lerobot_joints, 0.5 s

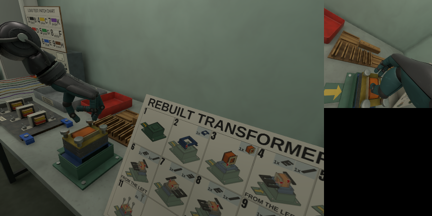R joints 6 90 88 -16 -57 26, 716 -103 157, -1 -1 -100, 88 -47 -1, 30, tips 15 25 122, 24 70 123, 6 70 123, -9 31 78, -18 32 70. Torso joints 709. Base. Camera 463 -506 402, 79 45 -42, 53 -84 8
{"j1.pos": 6.4, "j2.pos": 89.9, "j3.pos": 87.9, "j4.pos": -16.0, "j5.pos": -56.6, "j6.pos": 26.4, "grip.pos": 33, "thumb_x.pos": 15.1, "thumb_y.pos": 24.7, "thumb_z.pos": 122.1, "index_x.pos": 23.8, "index_y.pos": 70.3, "index_z.pos": 122.7, "middle_x.pos": 5.9, "middle_y.pos": 69.8, "middle_z.pos": 122.6, "ring_x.pos": -8.7, "ring_y.pos": 31.2, "ring_z.pos": 78.4, "little_x.pos": -18.2, "little_y.pos": 32.3, "little_z.pos": 70.2, "t1.pos": 709.1, "forward.pos": 0.0, "left.pos": 0.0, "turn_left.pos": 0.0}

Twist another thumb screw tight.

{"j1.pos": 9.9, "j2.pos": 87.6, "j3.pos": 106.0, "j4.pos": 7.4, "j5.pos": -51.2, "j6.pos": -12.6, "grip.pos": 32, "thumb_x.pos": 15.3, "thumb_y.pos": 24.7, "thumb_z.pos": 122.1, "index_x.pos": 23.7, "index_y.pos": 70.4, "index_z.pos": 122.6, "middle_x.pos": 5.8, "middle_y.pos": 69.8, "middle_z.pos": 122.6, "ring_x.pos": -8.7, "ring_y.pos": 31.0, "ring_z.pos": 77.8, "little_x.pos": -17.9, "little_y.pos": 32.6, "little_z.pos": 71.1, "t1.pos": 709.1, "forward.pos": 0.1, "left.pos": 0.0, "turn_left.pos": 0.0}
